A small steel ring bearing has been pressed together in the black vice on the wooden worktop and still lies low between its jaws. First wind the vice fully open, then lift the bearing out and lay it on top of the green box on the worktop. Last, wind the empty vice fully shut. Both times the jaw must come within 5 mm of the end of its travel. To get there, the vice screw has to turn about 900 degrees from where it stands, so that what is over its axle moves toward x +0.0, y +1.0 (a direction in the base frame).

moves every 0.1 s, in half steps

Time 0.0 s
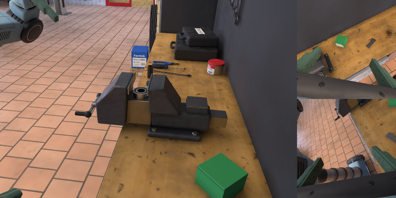C531 R462545291495564576589537474110e427558206 L465525397571561465437534430110e401551456

L500500500500500500460
L505510512495498502460
L510526531485492503460
L512548552475486504460
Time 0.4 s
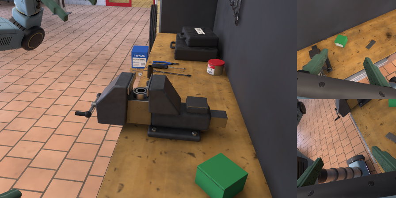C531 R462545291495564576589537474110e427558206 L466529402572559463439527426073e402557454

L511568570468482505469
L502578579467480507500e472626448
L486584579468476508500e443606450
L467586576473474508500e418588455
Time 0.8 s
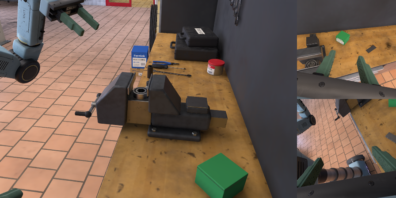C531 R462545291495564576589537474110e426558206 L465546418576552461451505413050e396583444

L453586572477476508500e398568457
L444584568482478508500e398556453
L439586560485478510500e410552443
L438590550487480511500e406538443
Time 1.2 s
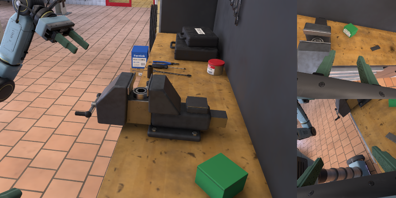C531 R462545291495564576589537474110e427558206 L453564432578552466466490406050e376597432

L439596544488482514500e409530441
L440602538486484517500
L444604531487486520500
L449610522488490521500
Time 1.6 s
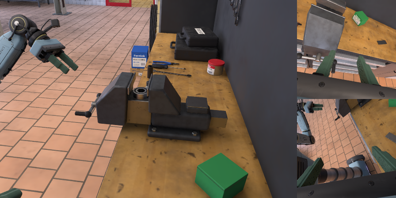C531 R462545291495564576589537474110e426558206 L441586440575559469479477405050e359603419

L450612516489494524500e435496460
L456614510489494524500e440490469
L467612507490494522500
L488592498493496517500
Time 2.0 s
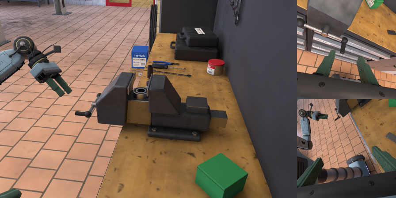C531 R462545291495564576589537474110e426558206 L433611442566567467488466407050e348603411

L510562490
L517532489
L510512494
hold
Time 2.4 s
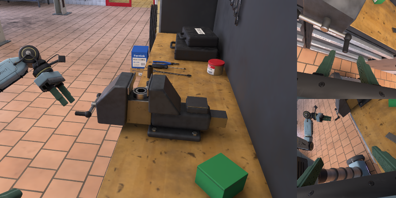C531 R462545291495564576589537474110e427558206 L435617440565568467489466407050e349604408

hold
L516516495
L535532487499500502484
L544540483
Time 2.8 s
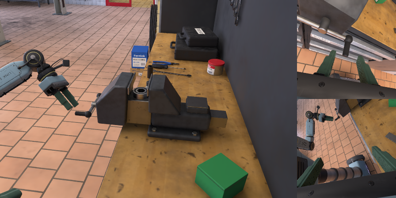C531 R462545291495564576589537474110e427558206 L440622438564569467489465407040e351606408

L542540482
L535538483
L528530483
L516516491e513510489
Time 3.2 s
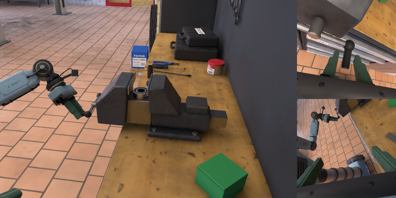C531 R462545291495564576589537474110e427558206 L447629435564569467489465407034e355608406

hold
hold
L498500499500500500467
hold
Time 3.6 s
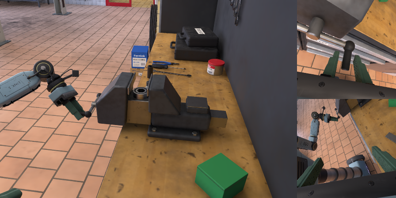C531 R462545291495564576589537474110e427558206 L447629435564569467489465407025e356609405

L500500500
hold
hold
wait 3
L499470502500500500505
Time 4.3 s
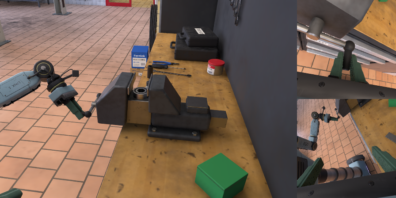C531 R462545291495564576589537474110e427558206 L447629435564569466489465407016e356609406

L500438509
L503418536
L505418565
L509442592e535470572
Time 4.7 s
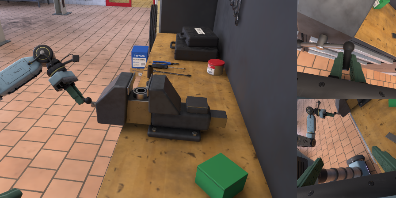C531 R462545291495564576589537474110e427558206 L448614442564569465488464408016e359605417

L510476611e539470565
L510518615e538472555
L510554606
L507586579
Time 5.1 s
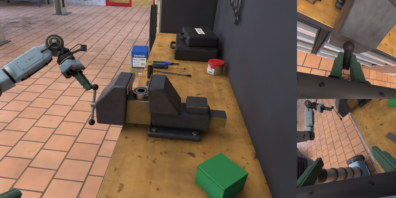C531 R462545291495564576589537474110e426558206 L450615464564568465488464407016e367598429

L502604549
L497612510
L494612478e502534460
L490598444e486542439
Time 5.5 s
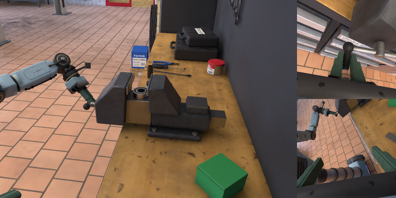C531 R462545291495564576589537474110e427558206 L450637467565568465488464408016e370601426

L487578420e468542425
L484550400e454536418
L483516390e448528416
L487472392e448516428
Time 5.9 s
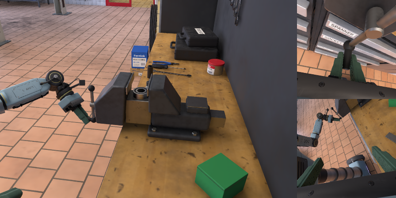C531 R462545292495564576589537474110e427558206 L447646448565569467489466407016e361609410

L488436406e454506447
L492406436e467496477
L496390470498500499500e484490509
L501388510e501482544
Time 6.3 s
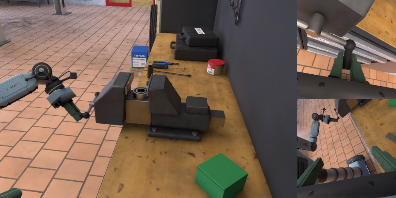C531 R462545292495564576589537474110e427558206 L445628435565569467489466407016e354608405

L505396544e518476567
L509418574e530470578
L511444595e536466579
L511482609e536468570
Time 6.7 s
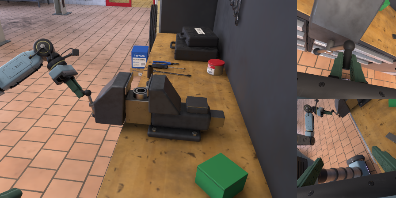C531 R462545291495564576589537474110e426558206 L446612449564569466489464407016e360602421

L511518613e537470557
L509560596e534482537
L507590575e531494519
L502610538e523510496
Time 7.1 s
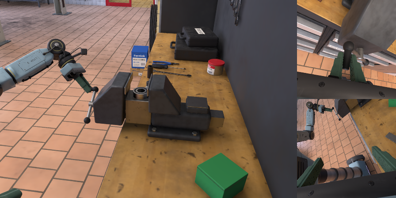C531 R462545291495564576589537474110e427558206 L448622469565568465488464407016e367598430

L498612504e511520476
L493608467e495532456
L488594439e479538438
L486568414e464540425
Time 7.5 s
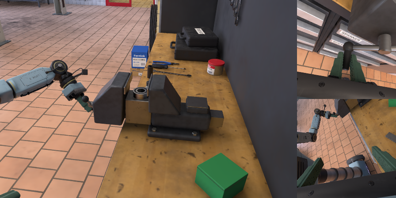C531 R462545291495564576589537474110e427558206 L447642463565568466489465407016e367604421

L484540397e451534418
L483500390e448524421
L486462394e449512431
L488426414e458500456
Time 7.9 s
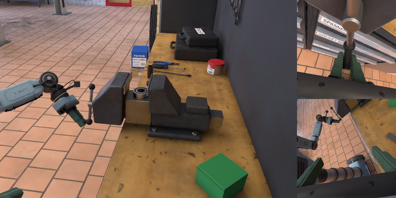C531 R462545292495564576589537474110e427558206 L444643441565568467489465407016e356609405

L492400445e471492486
L497388485e487486523
L501390519e503480552
L507402554e519474572
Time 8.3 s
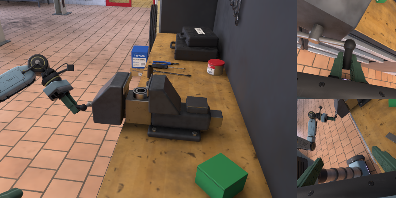C531 R462545292495564576589537474110e427558206 L443621437565569467489465407016e353606409

L509422578e531468581
L511454600e537466578
L512488610e538468567
L510530606e537476553
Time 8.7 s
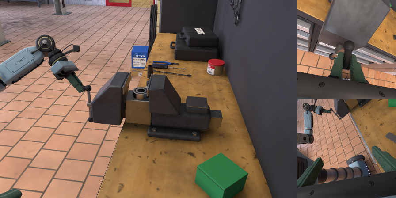C531 R462545291495564576589537474110e426558206 L445612456564568466488464407016e361600425

L509564592e533486532
L503576557e523498513
L500572525e513506498
L498544508e506506494
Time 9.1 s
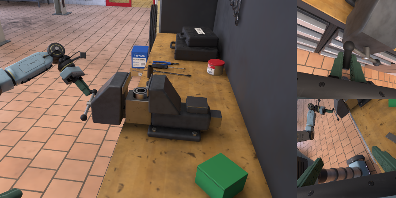C531 R462545291495564576589537474110e427558206 L447625470565568466488464407016e366598429

L497518501
hold
hold
L498502499501500503517
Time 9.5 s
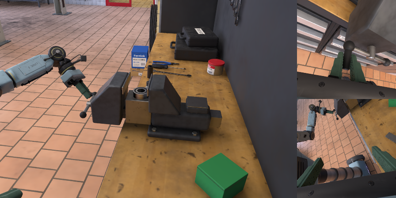C531 R462545291495564576589537474110e427558206 L447627470565568466488465407016e366599428

hold
hold
hold
L492488507501500498511
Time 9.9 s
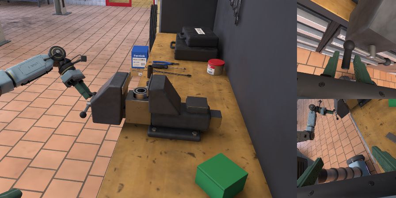C531 R462545291495564576589537474110e427558206 L446628470564569467489465407033e366598429

L477466517
L489440524498500495500
L524418527499502490500
L562408528499504486538
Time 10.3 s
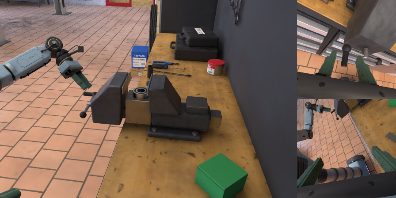C531 R462545291495564576589537474110e426558206 L446616474567566466487466407044e366594433

L586410522500504484500e565472540
L596416517500502484500
L598420509501500487500
L598430492505496496500
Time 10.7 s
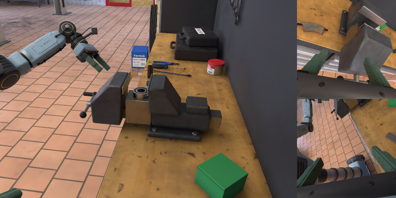C531 R462545291495564576589537474110e426558206 L466597478573558464481467407082e381587442

L595448468509490509500
L590462440512486520500
L581472419511484529500e535470519
L567474411515490536500e543450526
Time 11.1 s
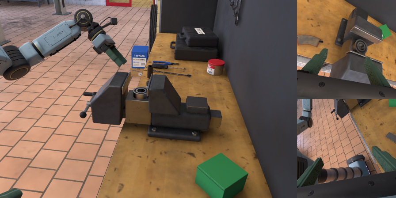C531 R462545291495564576589537474110e427558206 L485588467567570475494472404082e389581446

L553470413521500537500
L532478426530510537500
L511492442534520537500
L502510463531520531500
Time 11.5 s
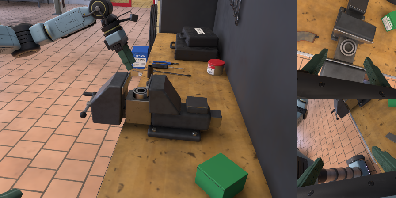C531 R462545291495564576589537474110e426558206 L493583451544589489494491401082e399561454

L505532478520512518500
L509536489508506507500
L506520497e502494501
hold
